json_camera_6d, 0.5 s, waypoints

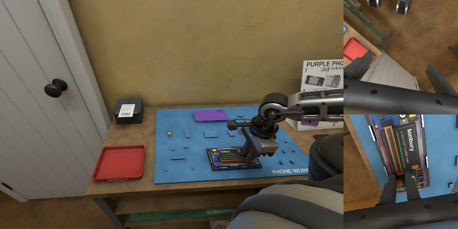R 261 143 506, 0 77 64, -4 -64 77, 18. L -272 106 141, 0 77 64, -82 37 -44, 110. Base. Head -35 39. Camera 477, 0 -77 -64
{"right": {"position": [0.261, 0.143, 0.506], "rotation": [-0.999, 0.028, -0.035, -0.045, -0.637, 0.770], "gripper": 0.018}, "left": {"position": [-0.272, 0.106, 0.141], "rotation": [0.574, 0.521, -0.632, -0.819, 0.365, -0.443], "gripper": 0.110}, "base": [0.000, 0.000, 0.000], "head": [-0.611, 0.689]}

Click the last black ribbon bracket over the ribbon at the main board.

{"right": {"position": [0.261, 0.147, 0.510], "rotation": [-0.999, 0.037, -0.038, -0.052, -0.636, 0.770], "gripper": 0.033}, "left": {"position": [-0.272, 0.106, 0.141], "rotation": [0.574, 0.521, -0.632, -0.819, 0.365, -0.443], "gripper": 0.110}, "base": [0.000, 0.000, 0.000], "head": [-0.609, 0.689]}
